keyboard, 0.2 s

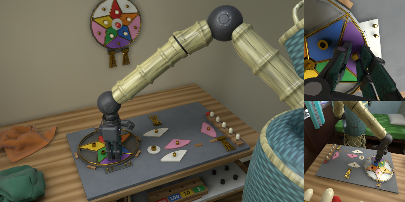R -168 794 995, 0 100 -1, -10 -1 -99, 21. Camera 1626, -1 49 87, 100 3 0

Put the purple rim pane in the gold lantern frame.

> d9 r19 z18
